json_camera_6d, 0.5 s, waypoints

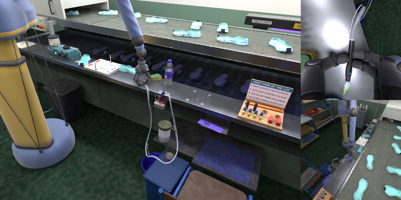R -68 -136 1673, 0 86 51, -84 28 -46, 8, tips 0 -17 158, 15 13 160, -15 13 160. Base. Camera 1562, 1 -83 -55
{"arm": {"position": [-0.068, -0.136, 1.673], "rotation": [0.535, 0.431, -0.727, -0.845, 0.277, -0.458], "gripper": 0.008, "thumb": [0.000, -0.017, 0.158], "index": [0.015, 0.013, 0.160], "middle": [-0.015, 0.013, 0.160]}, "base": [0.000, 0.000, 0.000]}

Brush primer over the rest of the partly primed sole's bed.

{"arm": {"position": [-0.068, -0.135, 1.675], "rotation": [0.536, 0.429, -0.727, -0.844, 0.277, -0.459], "gripper": 0.035, "thumb": [0.000, -0.030, 0.158], "index": [0.015, 0.028, 0.160], "middle": [-0.015, 0.028, 0.160]}, "base": [0.000, 0.000, 0.000]}
